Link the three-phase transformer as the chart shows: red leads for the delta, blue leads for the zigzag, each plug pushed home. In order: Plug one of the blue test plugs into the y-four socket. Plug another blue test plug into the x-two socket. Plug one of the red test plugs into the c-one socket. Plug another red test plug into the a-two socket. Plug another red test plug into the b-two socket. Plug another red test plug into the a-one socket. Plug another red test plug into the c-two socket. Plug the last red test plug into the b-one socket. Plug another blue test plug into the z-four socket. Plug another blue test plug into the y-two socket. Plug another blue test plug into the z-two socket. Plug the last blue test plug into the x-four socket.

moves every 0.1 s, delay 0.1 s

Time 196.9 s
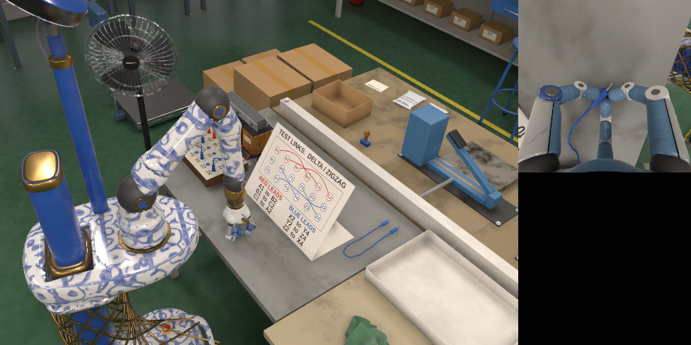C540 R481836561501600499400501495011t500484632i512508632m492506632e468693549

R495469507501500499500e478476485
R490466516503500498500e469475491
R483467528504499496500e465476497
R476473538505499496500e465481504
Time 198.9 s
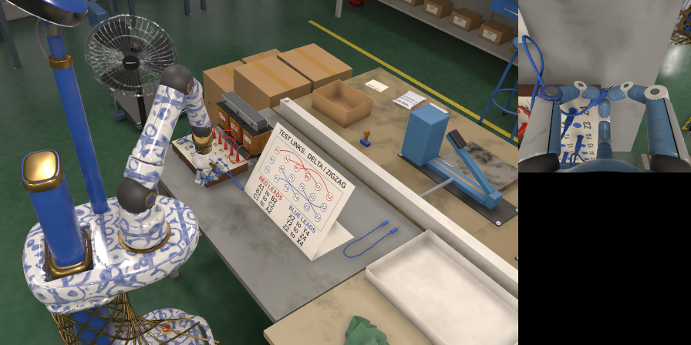C540 R450822614499600501400500491011t500484633i512506631m490505632e442690571

R499503500
R498507499499501499500
R499510499
R499510500
R500510501
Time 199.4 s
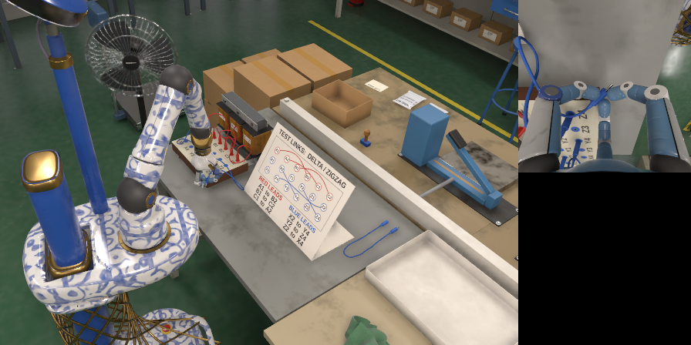C540 R449824613500600500400500492011t500484633i512506631m490505632e441691573

R499509501500499500500
R500508503500493500500t500504497i497498499
R500507504500486500500
R500505505500481500500i496501498
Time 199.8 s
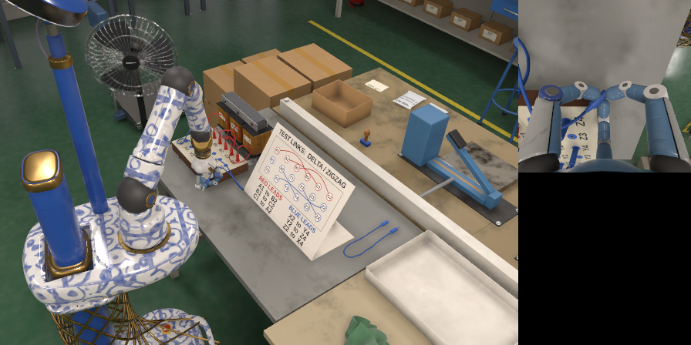C540 R449828614500600500401500488010t500485632i511503630m489505632e442693575

R499502506500480500500
R499501506500485500500
R498500505500491500500
R499498501t500506497i499499500m504495498
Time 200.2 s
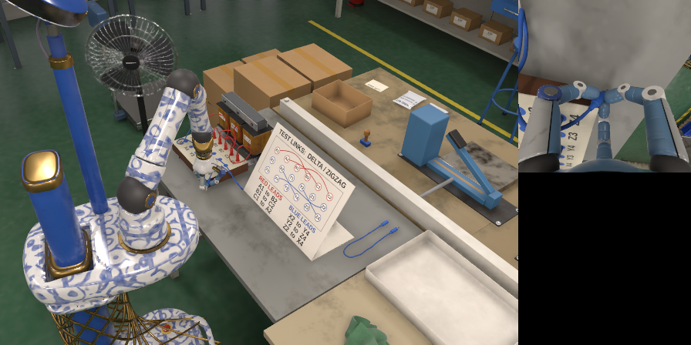C540 R450829616500600500406500465008t500484632i508504629m489505632e445695576

R500495498t500504498i497498499m506498497
R500488497
R500480496t500503499i499499500m504499498
R500469496
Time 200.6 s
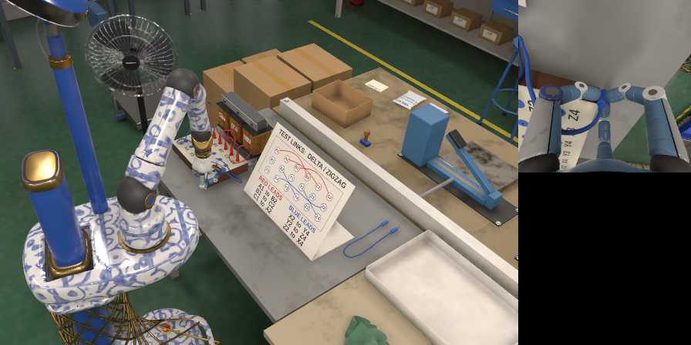C540 R449827615500600500408500462008t500485632i509505630m491505632e445694574

R500461497
R500455502500501500500e488476474
R501454508501502500500t500504498i497498499m505497497
R501458520502504499500t500505497i496498498
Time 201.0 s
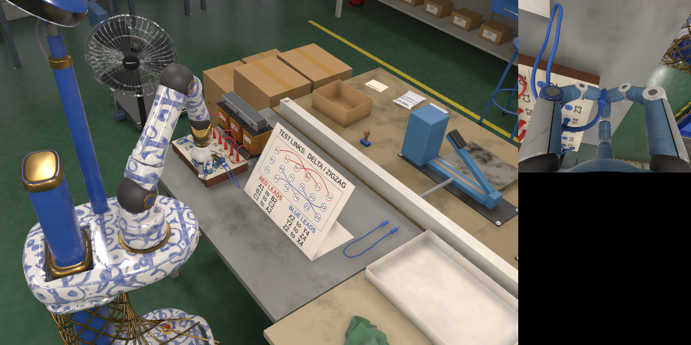C540 R449812615501600500407501462008t500485632i509505631m491506632e442685565

R503462532504506498500m506496496
R504469545506509498500
R505477554508511497500
R506485559509513497500
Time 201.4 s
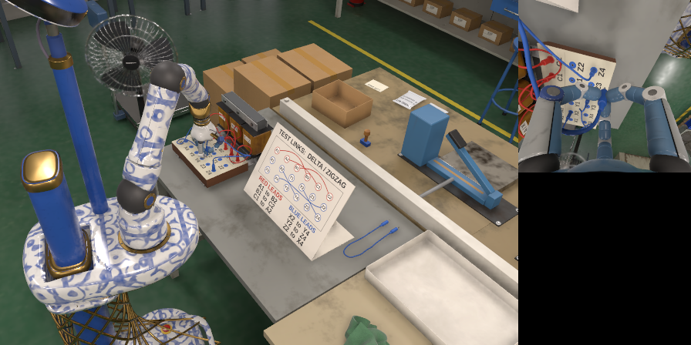C540 R451795630504600507404506472007t500486632i509505631m491506632e438682563

R506492560510513497500
R505502552509511498500
R504511542508508499500
R503521528506505499500
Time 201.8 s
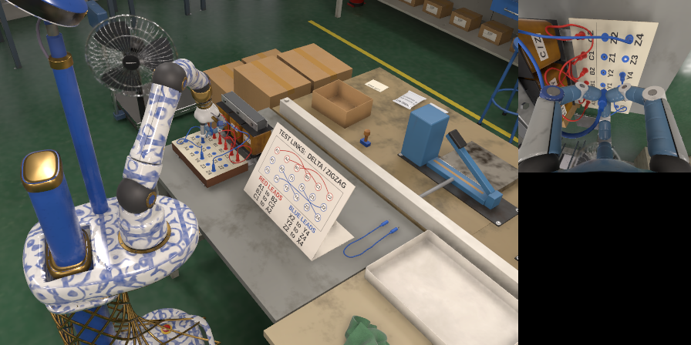C540 R453793651509598516401511488007t500486632i509505631m491506632e437688572

R502528515504503499500
R500532506
R500533501
R501531499
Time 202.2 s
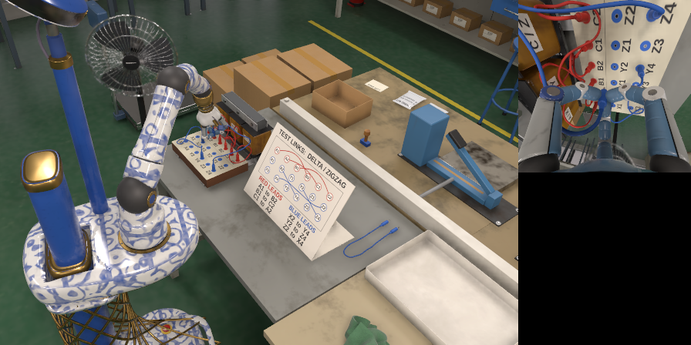C540 R454803659510597520401512494007t500486632i509505631m491506632e438696579

R500526499
R500518499t500504498
R500512499t500503499i498498499m504497498
hold
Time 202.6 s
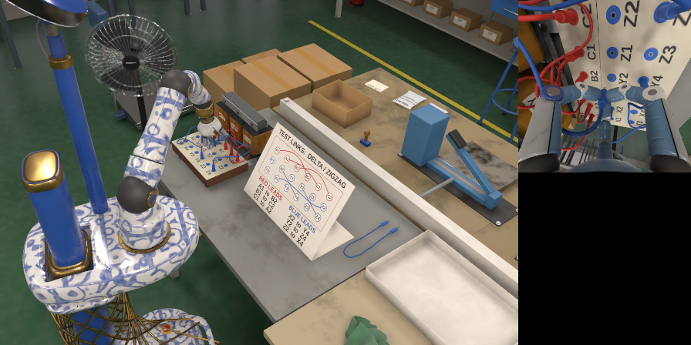C540 R454814659510597521401512494007t500486632i509505631m491506632e439701583

R500502500m504497497
Rt500504498
hold
hold
